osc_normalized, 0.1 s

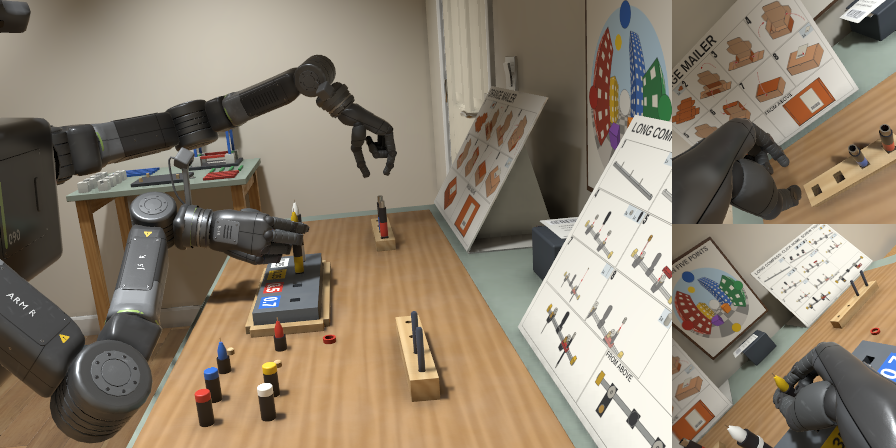R 501 42 111, 77 57 -29, 60 -80 1, 0, tips 18 47 121, 17 54 124, 6 44 82, -9 40 60, -21 39 54. L 644 356 139, 0 0 -100, -100 0 0, 13, tips 15 -27 125, 15 -67 125, 6 -43 74, -10 -40 66, -21 -39 60. Base. Camera 580 -996 371, -2 97 -24, 100 0 -10

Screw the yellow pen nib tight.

[0.001, -0.005, -0.002, -0.007, 0.005, -0.097, 1.00, 0.000, 0.000, 0.000, 0.000, 0.000, 0.000, 0.000, 0.000, 0.000, 0.000, 0.000, 0.000, 0.000, 0.000, 0.000, 0.000, 0.000, 0.000, 0.000, 0.000, 0.000, 0.73, 0.000, 0.000, 0.000, 0.000, 0.000, 0.000, 0.000, 0.000, 0.000, 0.000, 0.000, 0.000, 0.000, 0.000, 0.000, 0.000, 0.000, 0.000]
